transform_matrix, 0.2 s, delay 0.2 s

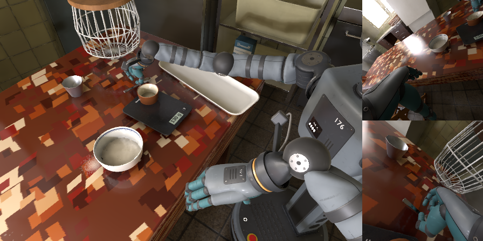R 586 -499 780, 0 0 -100, 59 -81 0, 9, tips 17 30 107, 18 64 108, 6 44 74, -10 40 66, -22 39 60. L 429 111 942, 0 0 -100, -94 34 0, 96, tips 15 12 123, 21 -106 124, 4 -106 125, -13 -107 122, -28 -104 102. Camera 551 318 1443, -13 -65 -75, -98 19 0
right matrix: 0.811 0.585 0.004 0.586 0.585 -0.811 0.001 -0.499 0.004 0.001 -1.000 0.780; gripper: 0.009; thumb: 0.017 0.030 0.107; index: 0.018 0.064 0.108; middle: 0.006 0.044 0.074; ring: -0.010 0.040 0.066; little: -0.022 0.039 0.060
left matrix: -0.339 -0.941 0.005 0.429 -0.941 0.339 -0.001 0.111 -0.001 -0.005 -1.000 0.942; gripper: 0.096; thumb: 0.015 0.012 0.123; index: 0.021 -0.106 0.124; middle: 0.004 -0.106 0.125; ring: -0.013 -0.107 0.122; little: -0.028 -0.104 0.102

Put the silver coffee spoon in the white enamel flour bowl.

right matrix: 0.811 0.585 0.004 0.585 0.585 -0.811 0.002 -0.499 0.004 0.001 -1.000 0.756; index: 0.018 0.064 0.107; middle: 0.006 0.044 0.075; ring: -0.010 0.041 0.066; little: -0.021 0.039 0.060
left matrix: -0.339 -0.941 0.004 0.429 -0.941 0.339 -0.001 0.111 0.000 -0.005 -1.000 0.942
